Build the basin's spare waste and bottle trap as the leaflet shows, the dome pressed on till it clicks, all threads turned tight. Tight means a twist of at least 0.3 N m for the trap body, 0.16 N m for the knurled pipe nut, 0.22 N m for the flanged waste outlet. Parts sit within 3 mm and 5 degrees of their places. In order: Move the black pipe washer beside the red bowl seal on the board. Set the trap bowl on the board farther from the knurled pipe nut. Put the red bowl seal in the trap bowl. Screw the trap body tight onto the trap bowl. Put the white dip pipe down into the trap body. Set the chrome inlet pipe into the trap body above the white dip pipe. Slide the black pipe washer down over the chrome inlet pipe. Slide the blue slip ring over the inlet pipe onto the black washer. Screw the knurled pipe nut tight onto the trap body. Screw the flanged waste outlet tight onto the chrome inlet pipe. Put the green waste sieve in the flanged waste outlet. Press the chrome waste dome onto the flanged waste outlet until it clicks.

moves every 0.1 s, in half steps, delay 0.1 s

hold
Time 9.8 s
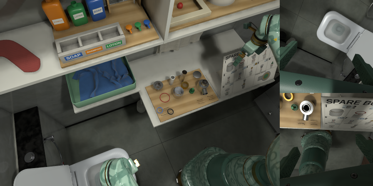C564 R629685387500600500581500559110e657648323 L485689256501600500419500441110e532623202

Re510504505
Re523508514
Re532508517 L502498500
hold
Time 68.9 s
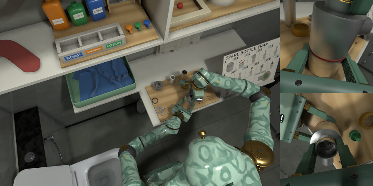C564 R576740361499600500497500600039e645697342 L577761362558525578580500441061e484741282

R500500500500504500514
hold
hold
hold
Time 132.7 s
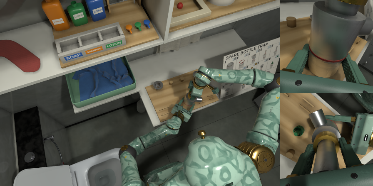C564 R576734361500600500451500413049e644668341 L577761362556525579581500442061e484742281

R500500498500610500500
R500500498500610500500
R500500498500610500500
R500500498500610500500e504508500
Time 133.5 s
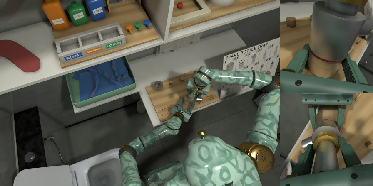C564 R576735361500600500416500555049e645673342 L577761362556524579581500442061e484742281

R500500498498610500500
R500500498500602500500e502508500
R500500498500564500500
R500500498500524500500
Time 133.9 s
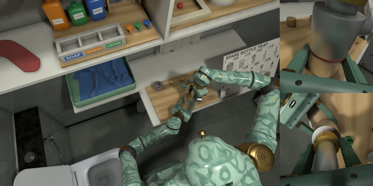C564 R576735361500600500476500597049e646675342 L577761362556525579581500442061e484742281

hold
hold
R500500498500528500500
R500500498500548500500
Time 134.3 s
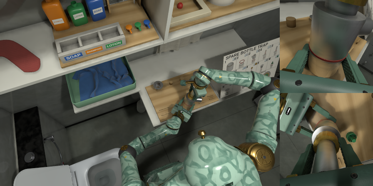C564 R576735361500600500482500598049e646676342 L577761362557524579581500442061e484742281

R500500498498536500500
R500500500498516500500
hold
hold
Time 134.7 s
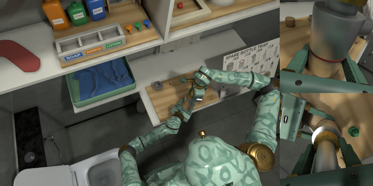C564 R576735361500600500502500600049e646677342 L577761362558525578580499441061e483741282

R500500498500504500513 L498498500502496500525
hold
hold
hold
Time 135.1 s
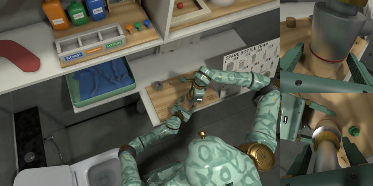C564 R576735361500600500503500600062e646677342 L577761362557524579581500441086e484742281

R498494500500500500500
R488472499500490500500
R474454499500480500500
R450466501500472500500 L500498498
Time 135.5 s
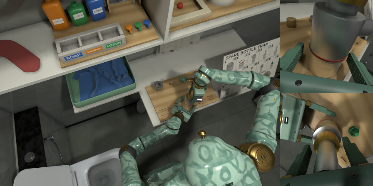C564 R574731361500600499499501600062e643674343 L577761362556524579581500442086e484742281

R430490501500466500514
R419506506500462500500
R420514512500462500500 L498498496
R427522523502462500500 L488488481
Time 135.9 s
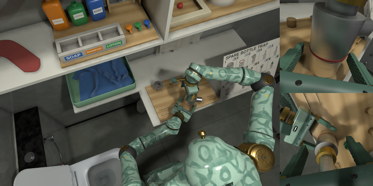C564 R559729362500600499473501596076e628673348 L577761362556524579582500442086e484742281

R434530534502462502500 L477476466
R444538543502462502500 L481448470
R451542549502462502500 L491424485
R455542554502462500500 L498410496
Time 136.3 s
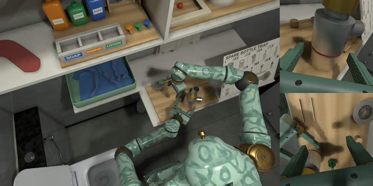C564 R546736370500600499448501585076e613676350 L573753357556524579581500442086e477739282

R454542556502464500500 L502408500500500500476e491464533
R453542554502462500500 L507410509e502462536
R456542554502462500500 L512416517e510458539
R461538550502466502500 L518434522
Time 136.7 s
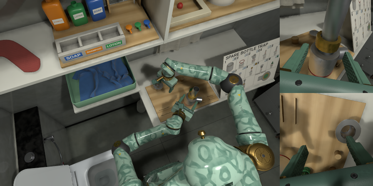C564 R536745381501600499426501567076e597681349 L574735358556524579582500442062e477731289

R466532541502472502500 L518454520
R480520524504484500500 L511476513
hold
R502500502
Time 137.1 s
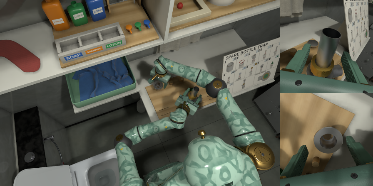C564 R530751388500600500416501554076e588685347 L577727362556524579582500442062e479727293

L500498498
R502502500
R500514500
R500526502
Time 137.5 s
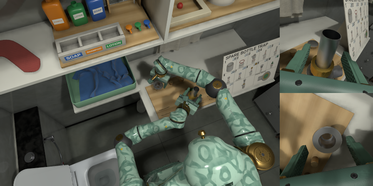C564 R530752388500600500416500554076e588686347 L577726361556524579582500442062e479727293

R500530502
R500524500
R500514498
hold
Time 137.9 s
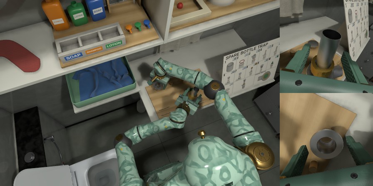C564 R530758389500600500416500554076e587689346 L577726362556524579582500442062e479727293

hold
R500498500500500502460
R500498500500500502460
R500498498500500500460
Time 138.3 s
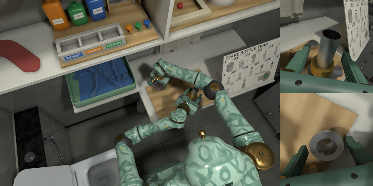C564 R530758389499600500416499554063e588689346 L577726361556524579582500442062e479727293

R500498498500500498490
R502494498500498500490
R511470493500490500490
R521444486500482500500
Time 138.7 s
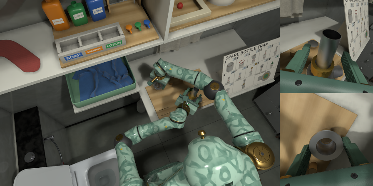C564 R530757389500600500415500553063e589688347 L577726362556524579582500442062e479727293

R536428479500472500500
R545424472498464500500
R549424471498462500500
R549424471498462500500
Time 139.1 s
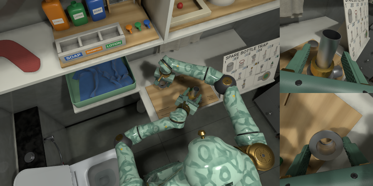C564 R538742384500600500406499533063e603677349 L577726362556524579581500442062e479727293

R547424470498460500500
R547424470498460498500
R547424470500460498500
R549424471500460500500
